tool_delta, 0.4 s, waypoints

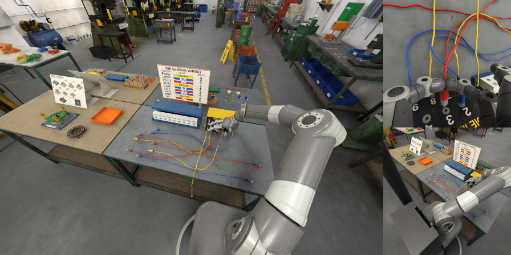R 223 763 635, -37 92 15, -88 -40 27, 0, tips 0 -16 158, 30 95 176, 0 6 160, -30 95 176. Base. Camera 890, 0 74 67, 100 0 0

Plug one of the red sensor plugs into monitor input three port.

R472500521497502495500t500506498i500500500m500491495r500500500 B500500500
